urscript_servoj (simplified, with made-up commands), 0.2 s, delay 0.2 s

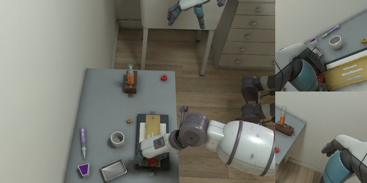R joints 144 27 -85 125 74 -97 96, 597 65 177, 0 0 -100, 100 0 0, 119, tips 21 -14 152, 30 130 154, 6 130 155. L joints 89 98 -54 107 72 -57 39, 641 667 45, 1 0 -100, -93 -37 -1, 31, tips 21 -32 153, 34 -82 154, 9 -85 154. Torso joints 281. Base. Camera 608 1097 1054, 12 -57 -81, -98 -20 0
right: servoj([2.5101, 0.4710, -1.4797, 2.1852, 1.2886, -1.6897, 1.6840])
right: rq_move(0)
right: set_thumb([0.021, -0.014, 0.152])
right: set_index([0.030, 0.130, 0.154])
right: set_middle([0.006, 0.130, 0.155])
left: servoj([1.5616, 1.7059, -0.9419, 1.8632, 1.2538, -0.9994, 0.6859])
left: rq_move(188)
left: set_thumb([0.021, -0.032, 0.153])
left: set_index([0.034, -0.082, 0.154])
left: set_middle([0.009, -0.085, 0.154])
set_torso([0.281])
set_base([0.000, 0.000, 0.0000])

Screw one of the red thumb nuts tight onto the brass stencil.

left: servoj([1.5509, 1.7246, -0.9449, 1.8185, 1.2983, -0.9664, 0.6223])
left: rq_move(187)
left: set_index([0.034, -0.084, 0.155])
set_base([0.000, 0.000, 0.0001])
